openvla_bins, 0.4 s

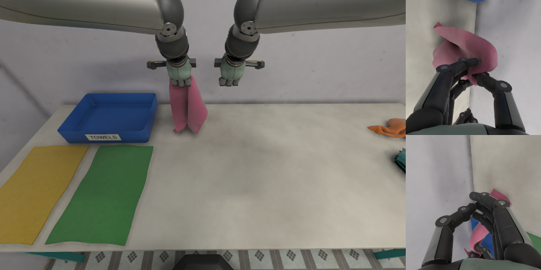R 91 -217 625, -1 5 100, 0 100 -5, 0, tips 0 -3 142, 23 2 146, 0 9 149, -23 3 146. L -75 -216 625, -1 5 100, -1 -100 5, 0, tips 0 4 142, 23 1 142, 0 -14 147, -23 -1 143. Base. Head 0 48. Camera 665, 0 -67 -75

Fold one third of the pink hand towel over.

128 129 128 128 128 128 0 128 128 127 128 128 128 128 128 128 128 128 128 128 129 128 128 128 128 0 128 128 128 128 128 128 128 128 128 128 128 128 128 128 128 128 128
